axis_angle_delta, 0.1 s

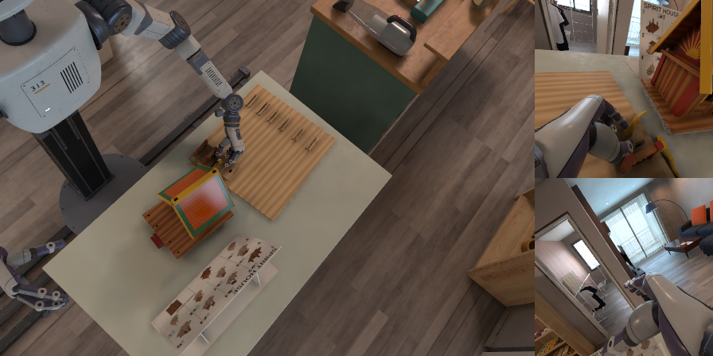R 507 -299 619, 60 74 -30, 80 -58 14, 96, tips 15 -12 123, 21 106 124, 4 106 125, -13 107 122, -28 104 102. L 425 308 35, -3 -73 -68, -100 4 -1, 10, tips 15 -29 124, 15 -64 126, 6 -44 74, -10 -40 66, -22 -39 59. Base. Camera 838 -230 1581, -15 36 -92, 76 64 13

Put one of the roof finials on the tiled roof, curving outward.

left position: 0.0 0.0 0.0; gripper: 0.3; thumb: 0.0 -0.4 0.0; index: 0.0 0.6 0.0; middle: 0.0 0.0 0.0; ring: 0.0 0.0 0.0; little: 0.0 0.0 0.0
base: 0.0 0.0 0.0
